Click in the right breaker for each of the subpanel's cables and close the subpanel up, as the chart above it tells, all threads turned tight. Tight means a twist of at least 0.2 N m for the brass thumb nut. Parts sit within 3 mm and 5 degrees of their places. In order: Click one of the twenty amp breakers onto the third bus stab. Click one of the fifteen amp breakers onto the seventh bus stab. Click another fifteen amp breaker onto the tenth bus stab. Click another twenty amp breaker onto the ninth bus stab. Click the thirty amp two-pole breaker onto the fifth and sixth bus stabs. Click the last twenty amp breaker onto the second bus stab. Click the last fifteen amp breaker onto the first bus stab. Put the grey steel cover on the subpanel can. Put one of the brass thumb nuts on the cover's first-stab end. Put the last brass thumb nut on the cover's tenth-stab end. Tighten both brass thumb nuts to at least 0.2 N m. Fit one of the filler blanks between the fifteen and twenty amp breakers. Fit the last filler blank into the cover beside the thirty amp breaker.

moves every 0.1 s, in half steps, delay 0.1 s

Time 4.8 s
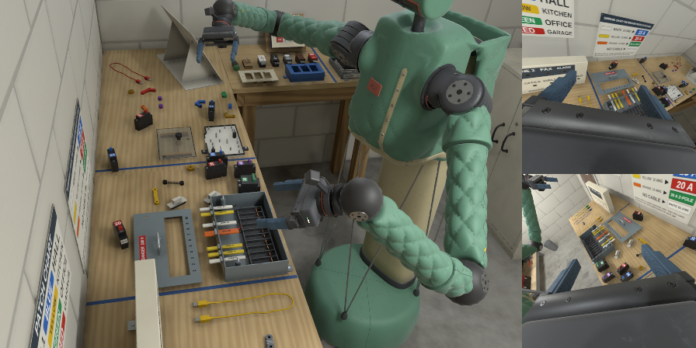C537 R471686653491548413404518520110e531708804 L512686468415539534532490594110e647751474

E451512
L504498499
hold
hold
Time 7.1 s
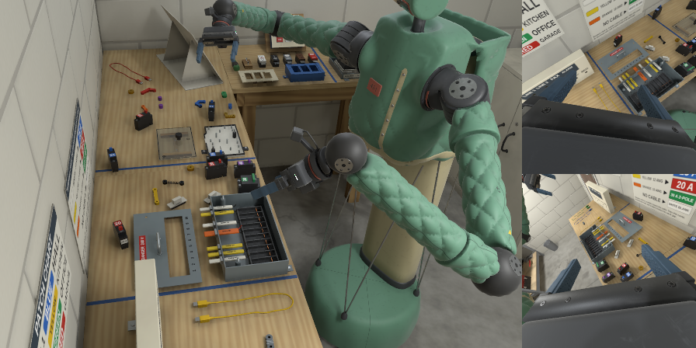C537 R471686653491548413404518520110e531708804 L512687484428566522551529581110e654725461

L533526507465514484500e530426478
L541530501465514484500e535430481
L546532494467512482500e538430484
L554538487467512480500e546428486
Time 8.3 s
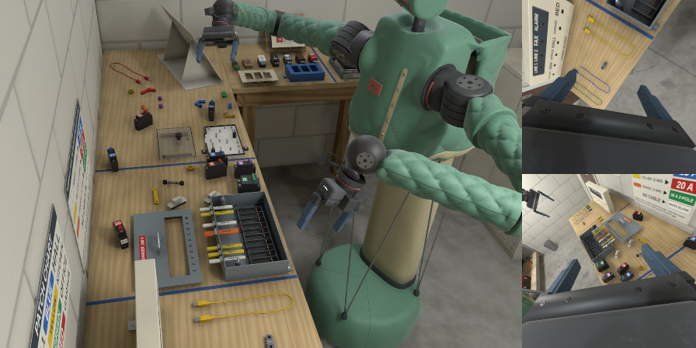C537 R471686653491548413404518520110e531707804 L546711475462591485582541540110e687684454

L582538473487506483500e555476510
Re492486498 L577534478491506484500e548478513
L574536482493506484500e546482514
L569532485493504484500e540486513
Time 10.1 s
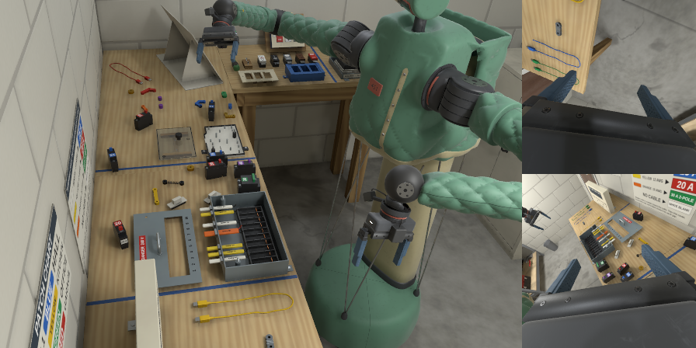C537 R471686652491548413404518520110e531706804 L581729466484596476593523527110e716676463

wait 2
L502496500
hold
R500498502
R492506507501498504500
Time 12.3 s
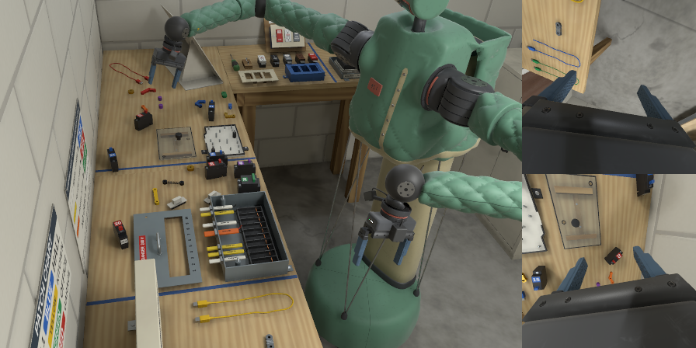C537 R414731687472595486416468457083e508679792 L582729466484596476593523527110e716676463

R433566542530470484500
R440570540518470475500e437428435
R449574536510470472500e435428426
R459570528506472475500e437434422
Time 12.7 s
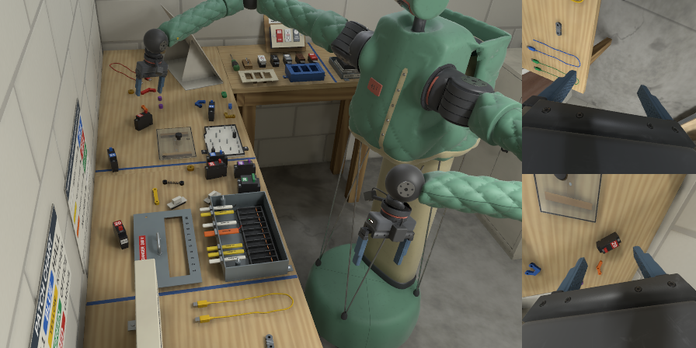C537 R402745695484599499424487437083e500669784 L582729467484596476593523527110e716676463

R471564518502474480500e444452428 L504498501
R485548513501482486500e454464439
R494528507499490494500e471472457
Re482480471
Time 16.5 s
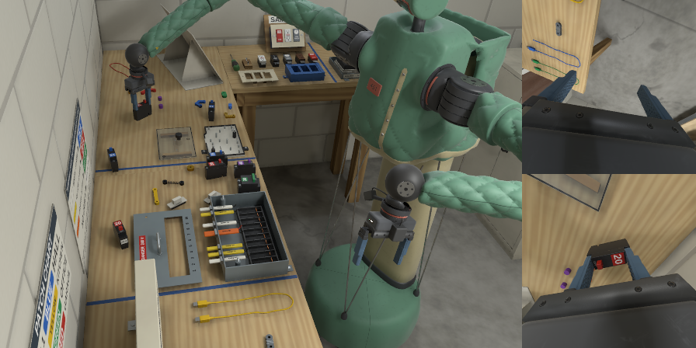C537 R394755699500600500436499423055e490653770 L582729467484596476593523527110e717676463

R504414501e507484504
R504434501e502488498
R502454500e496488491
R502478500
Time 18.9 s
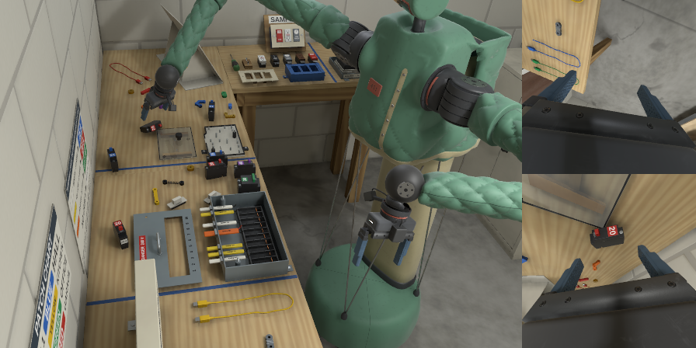C537 R408762688466589531435502424098e486642760 L582729466484596476593523527110e716676463

hold
hold
hold
hold
R502498502
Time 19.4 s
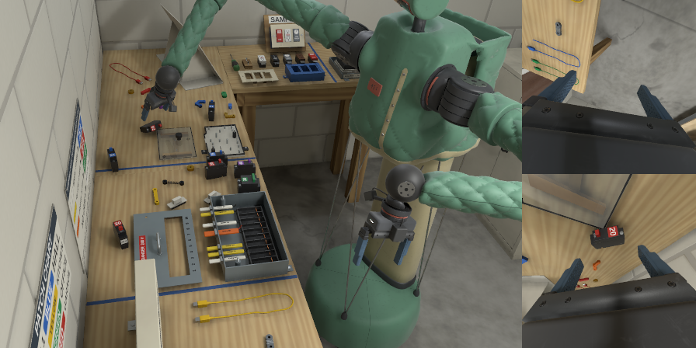C537 R408762688466589531435502424098e485642759 L582729467484596476593523527110e717676463

hold
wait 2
R501504504
R499516506498502498500
R496532509495502497500
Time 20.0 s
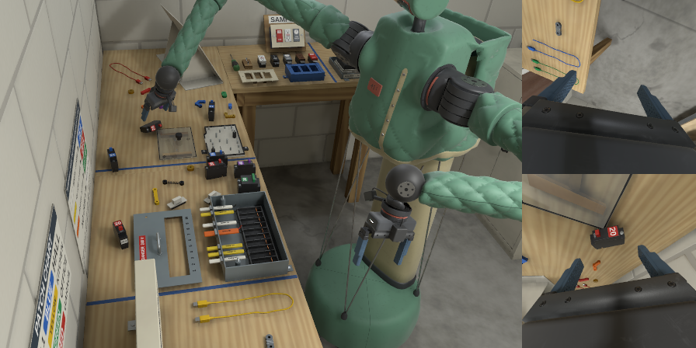C537 R408762689466589531435502424098e485642759 L582729467484596476593523527110e717676463

R493544511493502494500
R491550512493500494500
R490544510495500497500
R492540510496500499500
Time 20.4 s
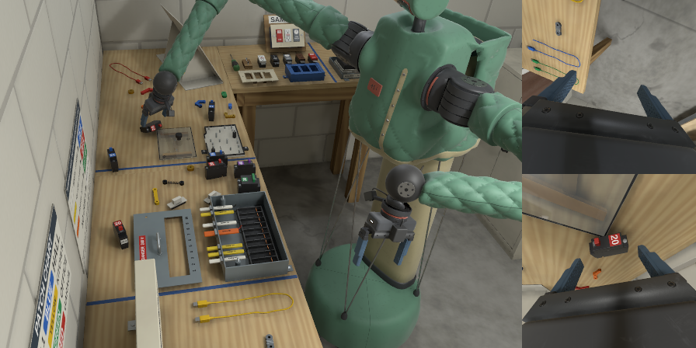C537 R406771690470591528434501425098e483646758 L582729467484596476593523527110e717676463

R493534513
R496522509
R497512505
R500504502
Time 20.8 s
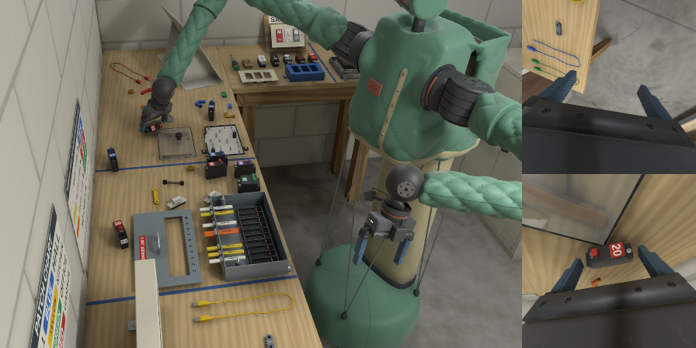C537 R404779693470592527434501425098e481649756 L582729467484596476593523527110e717676463

R502500502
hold
R502496500500500500470
hold
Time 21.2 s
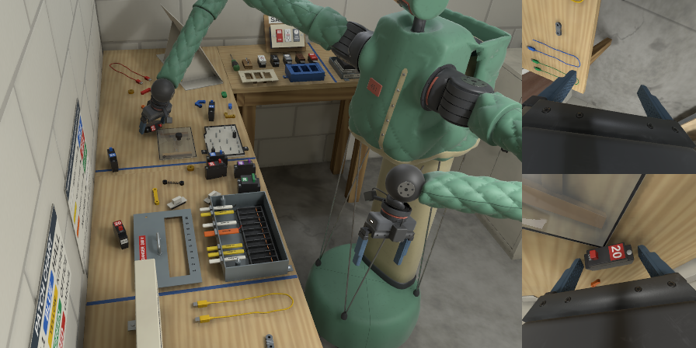C537 R404780693470592527434500425098e481649756 L582729467484596476593523527110e717676463

hold
hold
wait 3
R503496503500500500490
hold
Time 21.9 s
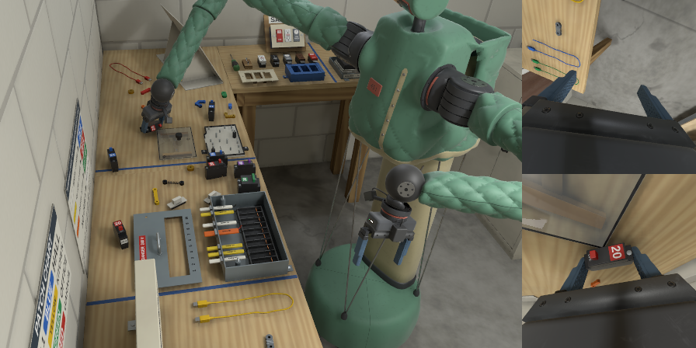C537 R404780693470592527434501425075e481649755 L582729467484596476593523527110e717676463

hold
R502496500
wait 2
R502484500e497502495
R504470501498500500500
R505450505497500495500
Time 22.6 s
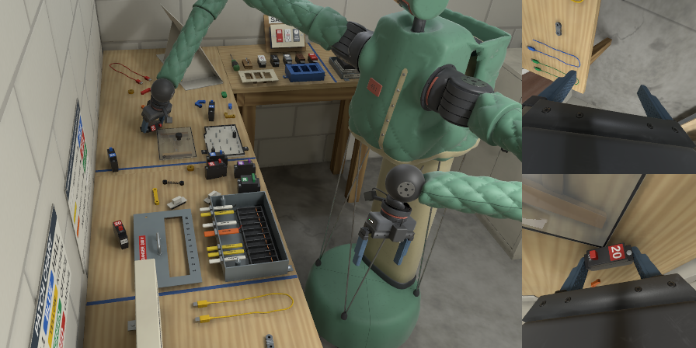C537 R404779693470592527434501425075e482649758 L582729466484596476593523527110e717676463

R508434508492500490500
R515434516484498478500
R523444524477496466500
R528464529471494457500e529542552
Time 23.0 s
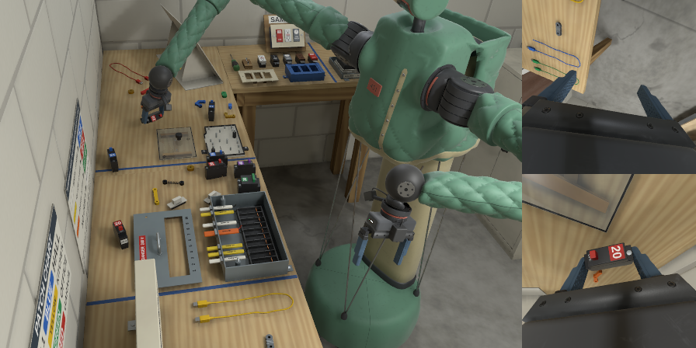C537 R405768694478595521435501424075e488649766 L582729467484596476593523527110e717676463

R532480532466494451500e521552542
R531492534464494449500e512550527
R534494532462494449500e505536513
R536496533462494449500e498526502
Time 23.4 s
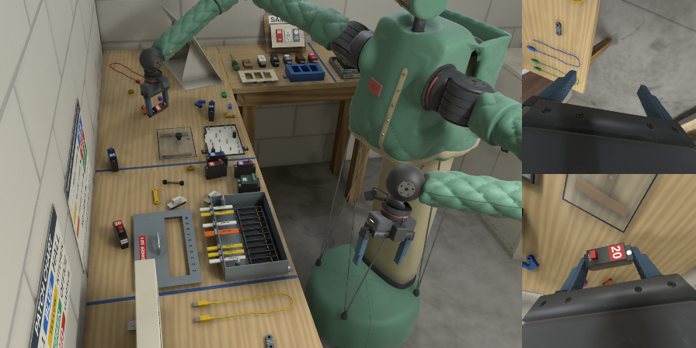C537 R411764700510599498439504421075e495660777 L582729467484596476593523527110e717676463

R536496533462494450500
R532504530463494453500
R530518529464496457500e463494457
R524532522472498467500e450480440
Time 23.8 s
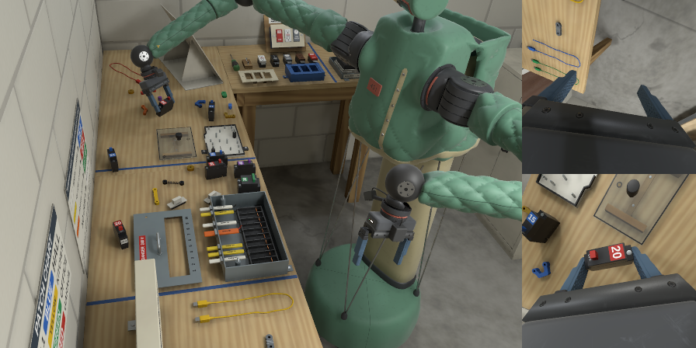C537 R418765707544586473444503417075e495666778 L582729467484596476593523527110e717676463

R515540516481498477500e450486438
R510538508490498488500e459492446
R507530504e468498458
R504512501e481496473
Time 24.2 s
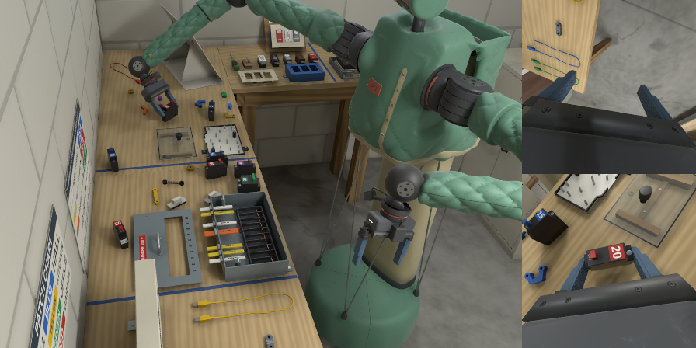C537 R421774711559571462446500416075e487664768 L582729467484596476593523527110e717676463

R504500501e486498480
hold
hold
hold
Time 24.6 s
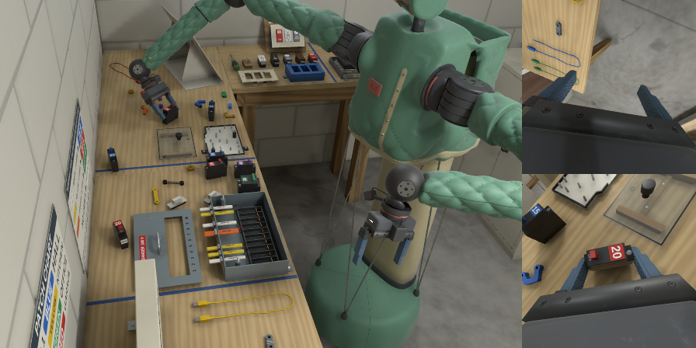C537 R421775711559571462446500416075e486663768 L582729467484596476593523527110e717676463

hold
hold
R504494499
hold
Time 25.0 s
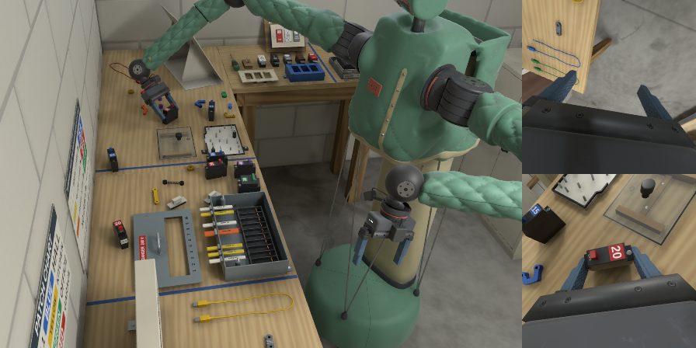C537 R421775711559571462446500416075e486663768 L582729467484596476593523527110e717676463

hold
R504494501
hold
R504496501
R504500501
R502504500
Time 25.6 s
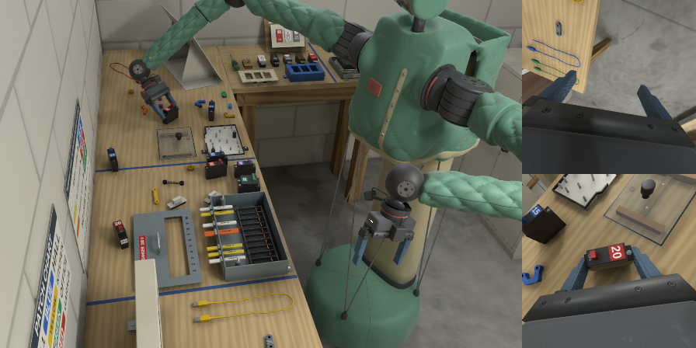C537 R421775711559571462446500416075e486664768 L582729467484596476593523527110e717676463

R502506498
R502504498
R504504501
R504496501
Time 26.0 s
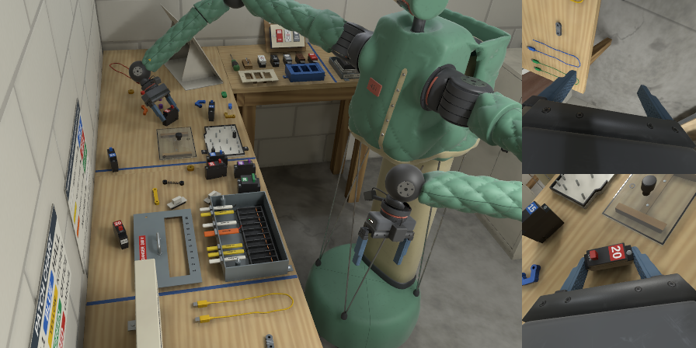C537 R421777710559571462446500416075e486664767 L582729467484596476593523527110e717676463

hold
hold
hold
hold
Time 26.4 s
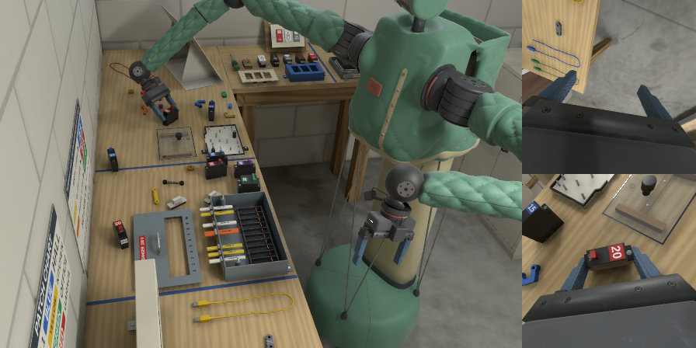C537 R421777710559571462446500416075e485664767 L582729467484596476593523527110e716676463

hold
R504496501500500500523
hold
hold
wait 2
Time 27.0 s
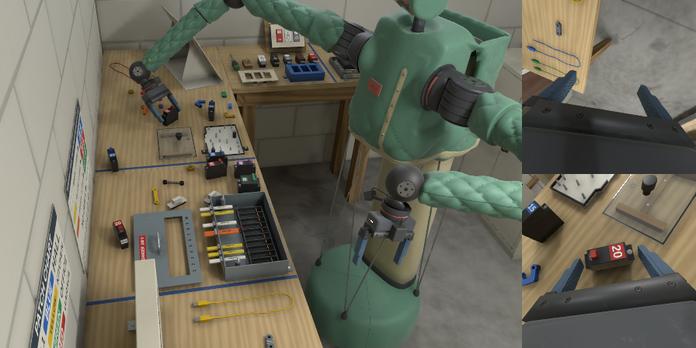C537 R421777710559571462446500416098e486664767 L582729467484596476593523527110e717676463

hold
R502484500
R500470502500502500500
R495450505502504500500
R494438507508508500500
R495436505517518496500
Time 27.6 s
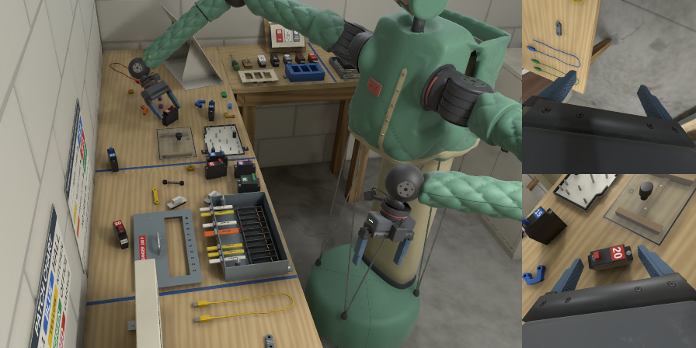C537 R420772711559571461445501417098e487663769 L582729467484596476593523527110e717676463

R497442503526528494497
R500460502535536491500
R500474502541544491500
R502484500541548491500
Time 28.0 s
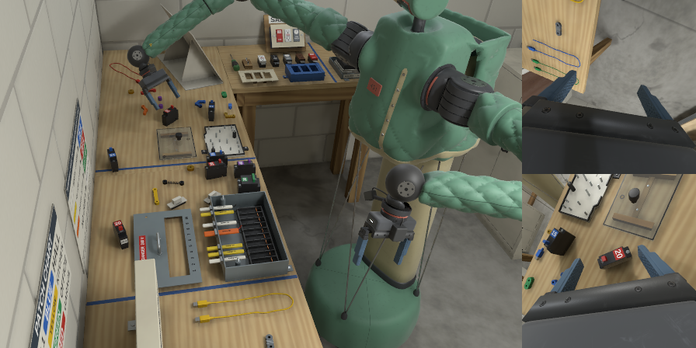C537 R419761712554576464428520433095e492656773 L582729467484596476593523527110e717676463

R504488501541548493500
R504490501538548494500
R504492499538550494497e490448469
R504492499536552496500e488442462
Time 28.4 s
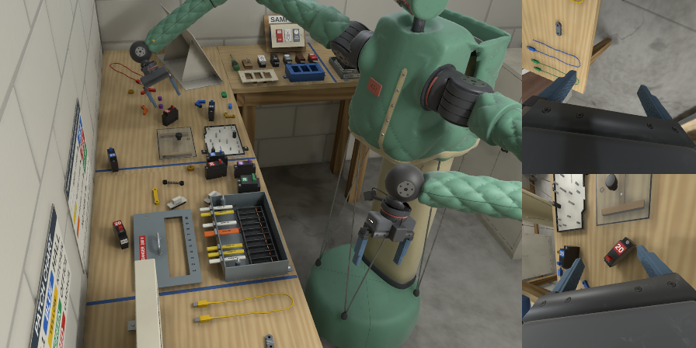C537 R418760712547583469412539471092e493647771 L582729467484596476593523527110e716676463

R504494499536552496500
R504494499536554496500
R504496499533556497500
R504496499531556499500
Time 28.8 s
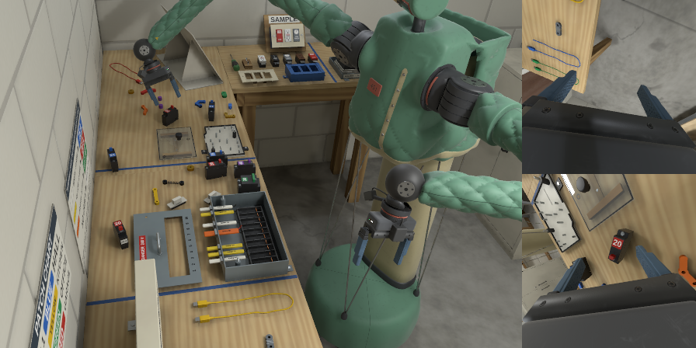C537 R419760712540588474411544510092e492637766 L582729467484596476593523527110e716676463

R506496501531556499497
R506496499529556500500e485442437
R504496499528558502500
R504496499526560502500
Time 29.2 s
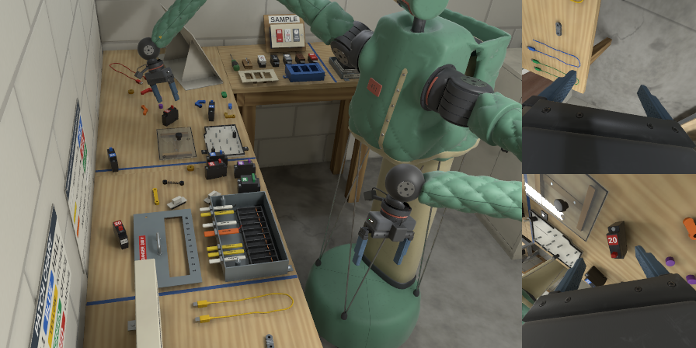C537 R419760712532593479424538553089e491625757 L582729467484596476593523527110e716676463

R504496499524560501500
R504498499524560503500
R504498499523560505496e482456414
R504498501521560505500
